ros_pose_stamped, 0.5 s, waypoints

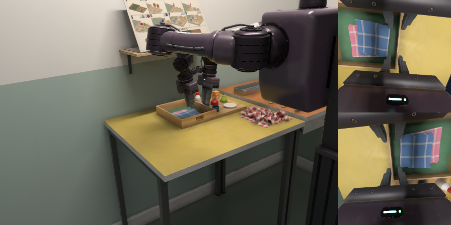R 561 -2 103, 0 17 -99, 100 1 0, 20. L 560 87 104, 1 -18 -98, -100 0 0, 20. Base. Camera -463 788 539, 81 -46 -35, -51 -86 -6
right_pose: {position: {x: 0.5608, y: -0.0025, z: 0.1033}, orientation: {x: -0.702, y: -0.707, z: -0.061, w: 0.060}}
right_gripper: {position: 0.0198}
left_pose: {position: {x: 0.5595, y: 0.0875, z: 0.1045}, orientation: {x: 0.706, y: -0.703, z: 0.065, w: 0.061}}
left_gripper: {position: 0.0202}
base: {forward: 0.0000, left: 0.0000, turn_left: 0.000}

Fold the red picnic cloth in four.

right_pose: {position: {x: 0.5338, y: -0.0088, z: 0.1321}, orientation: {x: -0.702, y: -0.707, z: -0.061, w: 0.061}}
left_pose: {position: {x: 0.5324, y: 0.0808, z: 0.1331}, orientation: {x: 0.705, y: -0.703, z: 0.064, w: 0.062}}
base: {forward: 0.0000, left: -0.0001, turn_left: 0.000}
